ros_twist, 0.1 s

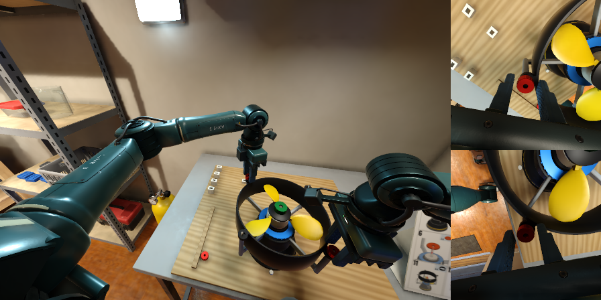R 344 -134 227, 2 2 -100, 98 18 2, 33. L 512 94 225, -2 -2 -100, -77 -63 3, 34. Base. Camera 113 32 583, 79 30 -54, 35 -94 0

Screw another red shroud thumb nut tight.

right_twist: {linear: {x: 0.000, y: 0.001, z: 0.000}, angular: {x: -0.08, y: -0.02, z: 2.10}}
right_gripper: {position: 0.033}
left_twist: {linear: {x: 0.000, y: -0.004, z: 0.000}, angular: {x: 0.04, y: 0.01, z: 2.09}}
left_gripper: {position: 0.034}
cmd_vel: {linear: {x: 0.000, y: 0.000}, angular: {z: 0.00}}
